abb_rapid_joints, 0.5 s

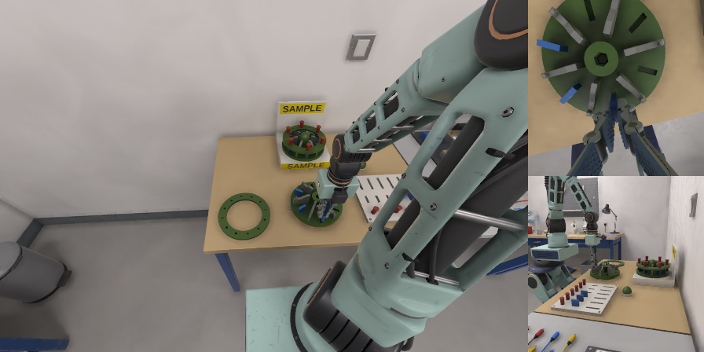R joints 45 15 31 139 -16 29 0, 328 -88 876, 0 0 -100, -2 -100 0, 7. Torso joints 330. Base. Camera -3 130 1463, 65 -4 -76, -6 -100 0
MoveAbsJ [44.8,14.9,30.6,139.0,-16.0,28.9,0.1], vmax, fine, tool0;
g_MoveTo 6.7;
Set_torso [330.3];
Set_base [0.0,0.0,0.0];

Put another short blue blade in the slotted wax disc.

MoveAbsJ [42.0,18.1,27.7,139.4,-19.9,25.6,3.7], vmax, fine, tool0;
g_MoveTo 0.0;
Set_base [-0.1,-0.1,0.0];
